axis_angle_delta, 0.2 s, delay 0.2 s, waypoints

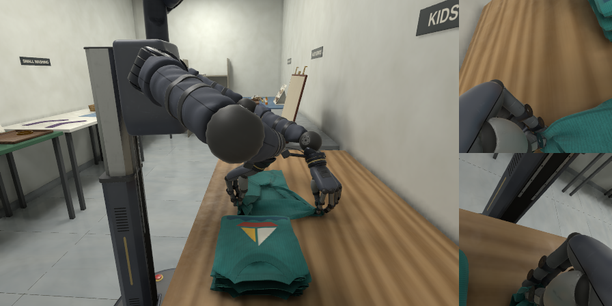R 275 -183 59, 1 -1 -100, -79 61 -1, 0, tips 12 43 124, 21 50 125, 4 55 127, -13 48 122, -28 49 109. L 538 -199 22, 0 0 -100, -17 99 0, 0, tips 14 -43 124, 22 -51 126, 2 -49 125, -13 -47 122, -28 -49 109. Base. Camera 181 -907 443, 9 95 -29, 99 -10 -2

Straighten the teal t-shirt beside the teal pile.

right position: -0.9 0.0 -0.5; rotation: 0.08 0.10 0.99 4.0; thumb: 0.8 3.7 -2.1; index: -0.2 -2.1 -1.1; middle: 0.1 -1.4 -0.7; ring: 0.0 0.0 0.0; little: 0.0 0.0 0.0
left position: 0.0 0.1 -0.1; thumb: 0.7 -3.7 -2.1; index: -0.4 2.4 -1.2; middle: 0.3 1.0 -0.6; little: 0.0 -0.1 0.0
base: 0.0 0.0 0.0
